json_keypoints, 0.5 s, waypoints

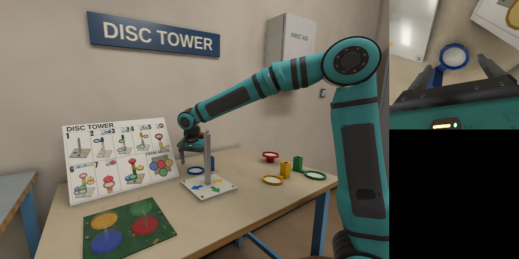R 570 367 51, 16 -13 -98, 63 78 0, 106. Camera -235 631 369, 93 -31 -18, -32 -95 -2
{"arm": {"points": [550.7, 382.3, 168.6, 530.7, 317.6, 51.2, 609.7, 415.7, 51.2]}}

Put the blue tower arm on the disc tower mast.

{"arm": {"points": [557.1, 376.1, 130.6, 536.9, 311.3, 13.2, 616.0, 409.4, 13.2]}}
